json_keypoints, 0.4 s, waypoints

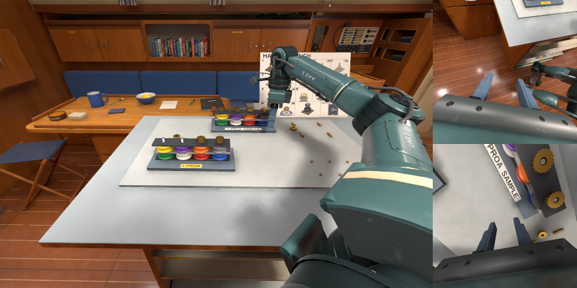R 417 -584 82, 0 1 -100, 52 -85 0, 37. L 419 280 172, 22 -55 -81, -93 -37 0, 50. Base. Head -40 33. Camera 97 -57 369, 64 -54 -55, -64 -77 0
{"right": {"points": [416.2, -584.9, 202.3, 401.7, -559.5, 82.4, 431.6, -608.5, 82.2]}, "left": {"points": [392.7, 344.9, 269.4, 386.6, 266.4, 172.3, 451.7, 292.6, 172.3]}, "base": [0.0, 0.0, 0.000], "head": [-0.698, 0.584]}

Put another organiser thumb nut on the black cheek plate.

{"right": {"points": [393.1, -704.8, 174.0, 368.5, -689.5, 54.1, 417.1, -720.0, 53.9]}, "left": {"points": [393.0, 344.7, 269.8, 386.7, 266.3, 172.6, 451.8, 292.5, 172.5]}, "base": [0.2, -0.1, 0.000]}
